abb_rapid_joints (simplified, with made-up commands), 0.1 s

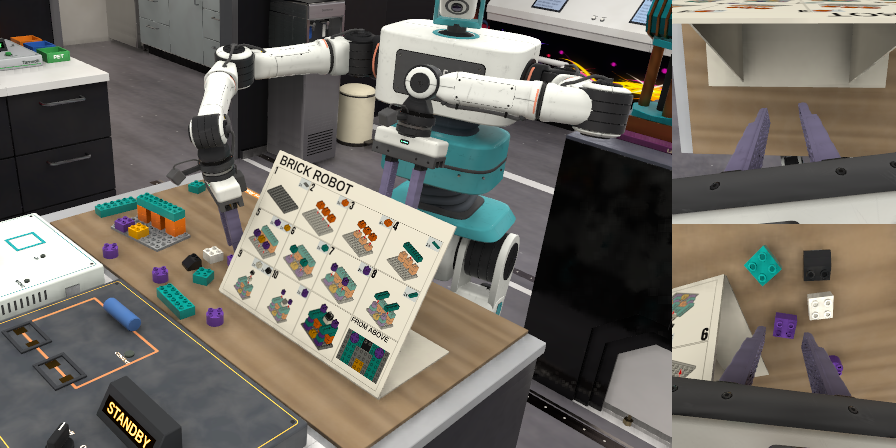R joints 86 39 -97 72 -79 85 68, 518 -246 59, -17 12 -98, -60 -80 0, 50. L joints 101 28 -92 108 -91 87 75, 451 70 187, 21 -2 -98, -9 -100 0, 41. Torso joints 397. Base. Camera 1528 542 748, -79 -43 -44, -51 86 6
T_ROB_R: MoveAbsJ [86.1,39.1,-96.7,71.7,-78.7,84.9,67.9], v10, fine, tool0;
T_ROB_R: g_MoveTo 50.4;
T_ROB_L: MoveAbsJ [101.1,27.7,-91.8,108.3,-91.2,87.0,75.4], v10, fine, tool0;
T_ROB_L: g_MoveTo 40.5;
Set_torso [397.2];
Set_base [0.0,0.0,0.0];

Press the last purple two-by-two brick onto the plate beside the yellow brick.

T_ROB_R: MoveAbsJ [86.1,39.2,-96.7,71.7,-78.7,84.7,68.0], v10, fine, tool0;
